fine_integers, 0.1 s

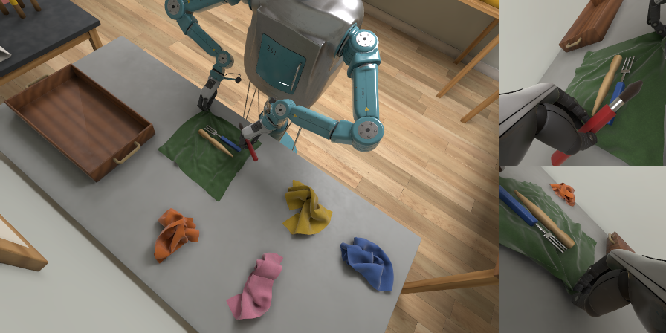R 341 -200 818, 17 0 -99, 99 0 17, 0, tips 16 43 122, 21 56 124, 5 57 123. L 405 81 881, -1 1 -100, -85 53 1, 13, tips 15 -33 124, 21 -61 125, 4 -61 126. Base. Camera 949 357 1792, -44 -20 -87, -60 79 12
34089,-19988,81843,21248,21341,1816,0,1582,4266,12238,2095,5585,12414,461,5656,12343,40503,8060,88073,15156,-27480,-127,1275,1519,-3290,12426,2110,-6056,12529,394,-6075,12578,0,0,0

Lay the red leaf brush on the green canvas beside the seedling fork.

34064,-19969,81823,21250,21347,1822,35,1662,4750,12039,2059,5108,12239,462,5602,12319,40233,4451,88049,17084,-26317,-112,24,1624,-4795,11916,2015,-5031,12227,425,-5494,12305,-1,-12,1
